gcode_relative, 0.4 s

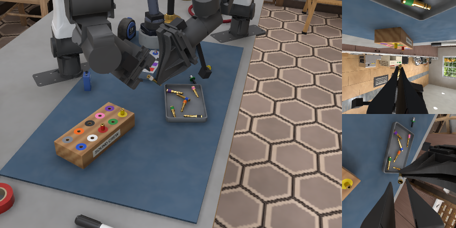R 350 -217 129, 8 70 -71, -13 71 69, 25. L 354 -171 101, 11 -89 -44, 99 5 16, 5. Camera 1022 -548 583, -68 42 -60, 50 87 4

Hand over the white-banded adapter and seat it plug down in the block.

T1 G91 G1 X1.2 Y13.3 Z-11.8 A0.6 B0.1 C0.1 S20.8
T2 G91 G1 X0.0 Y0.0 Z0.0 A0.0 B0.0 C0.0 S0.0
